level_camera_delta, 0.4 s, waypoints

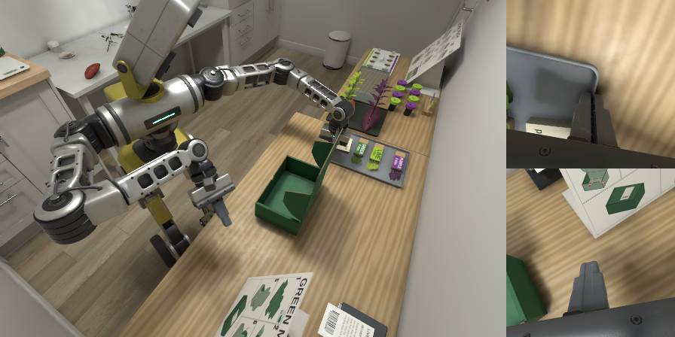R -68 618 355, 39 76 -52, -80 0 -60, 0. L 331 763 771, 1 100 0, -87 1 49, 3. Base. Camera 1552, 1 75 66, 100 -1 0

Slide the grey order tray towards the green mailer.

R499500500 L417501525500500501501 B500500500
